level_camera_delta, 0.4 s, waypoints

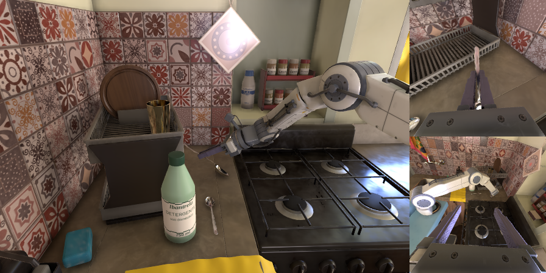R 638 13 491, -89 46 5, 5 -3 100, 80. L -8 406 754, -81 51 27, 33 1 95, 8. Camera 473, 0 41 91, 100 0 0

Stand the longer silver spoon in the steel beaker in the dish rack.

R500500500 L510346503520499553492
